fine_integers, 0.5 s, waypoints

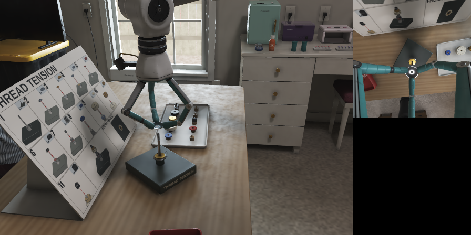R 569 -42 111, 0 0 -100, -48 -88 0, 24, tips 0 -17 166, 17 9 167, -16 8 167. Base. Camera 300 582 494, 30 -84 -45, -95 -32 -3
56941,-4209,11147,30418,-7746,16,2395,0,-1742,16579,1675,945,16690,-1645,841,16693,0,0,0

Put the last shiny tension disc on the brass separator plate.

56955,-4230,9156,30416,-7742,17,949,0,-1070,16229,642,322,16148,-439,269,16101,4,7,2
